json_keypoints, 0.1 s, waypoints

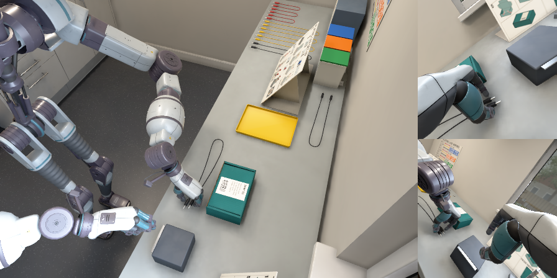R 638 -250 980, 37 20 -91, 80 43 42, 23, tips 21 28 153, 22 88 154, 9 54 93. L 685 -36 805, -5 0 -100, -100 1 5, 18, tips 22 -31 153, 23 -84 154, 9 -55 90. Base. Camera 971 -489 1878, -25 56 -79, 92 38 -1
{"right": {"points": [594.0, -273.5, 1088.6, 620.8, -258.8, 970.7, 655.0, -240.6, 988.4], "thumb": [21.2, 28.1, 152.9], "index": [22.4, 88.0, 154.5], "middle": [8.7, 54.3, 93.1]}, "left": {"points": [690.5, -36.2, 924.5, 665.4, -35.8, 805.6, 703.7, -36.2, 803.7], "thumb": [21.6, -30.8, 153.1], "index": [22.6, -84.5, 154.5], "middle": [8.8, -54.7, 90.0]}, "base": [0.0, 0.0, 0.000]}

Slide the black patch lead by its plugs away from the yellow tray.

{"right": {"points": [593.2, -273.4, 1087.6, 620.8, -258.6, 969.8, 654.9, -240.9, 987.7], "thumb": [22.0, 28.7, 152.9], "index": [22.6, 87.6, 154.4], "middle": [8.8, 54.7, 93.4]}, "left": {"points": [686.4, -27.5, 962.2, 659.1, -27.1, 843.4, 701.9, -27.5, 841.2], "thumb": [21.6, -27.0, 153.4], "index": [22.1, -89.0, 154.5], "middle": [8.8, -55.0, 91.3]}, "base": [0.1, 0.0, 0.000]}
